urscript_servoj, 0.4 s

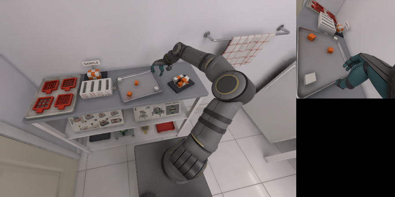R joints 56 42 62 87 -7 46 -49, 558 -12 95, -1 5 -100, 72 70 3, 38, tips 13 14 105, 18 65 105, 3 64 106. Torso joints 533. Base. Camera 12 145 596, 58 -11 -81, -18 -98 0
servoj([0.9853, 0.7338, 1.0901, 1.5202, -0.1233, 0.8044, -0.8584])
rq_move(133)
set_thumb([0.013, 0.014, 0.105])
set_index([0.018, 0.065, 0.105])
set_middle([0.003, 0.064, 0.106])
set_torso([0.533])
set_base([0.000, 0.000, 0.0000])

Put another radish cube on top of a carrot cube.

servoj([0.6618, 0.9221, 1.0998, 1.3147, -0.1659, 0.8345, -0.9538])
rq_move(134)
set_thumb([0.012, 0.014, 0.105])
set_index([0.018, 0.065, 0.106])
set_middle([0.003, 0.065, 0.106])
set_base([0.000, 0.000, -0.0002])
